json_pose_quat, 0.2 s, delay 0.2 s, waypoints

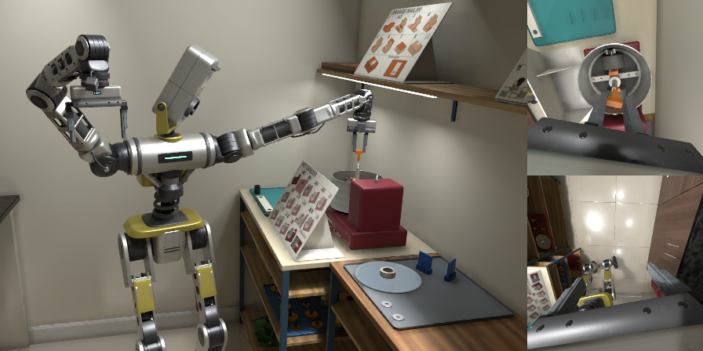R 402 -279 517, 0 0 -100, 0 -100 0, 110. L 121 766 334, -1 0 -100, 59 80 0, 28. Base. Camera 1608 -450 749, -85 45 -27, 46 89 2
{"right": {"position": [0.402, -0.279, 0.517], "rotation": [0.000, -1.000, 0.000, 0.000], "gripper": 0.110}, "left": {"position": [0.121, 0.766, 0.334], "rotation": [0.002, -0.313, -0.950, 0.001], "gripper": 0.028}, "base": [0.000, 0.000, 0.000]}

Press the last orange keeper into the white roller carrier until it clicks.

{"right": {"position": [0.402, -0.280, 0.517]}, "left": {"position": [0.110, 0.770, 0.334], "rotation": [0.002, -0.529, -0.849, 0.001], "gripper": 0.025}, "base": [0.001, 0.000, 0.000]}
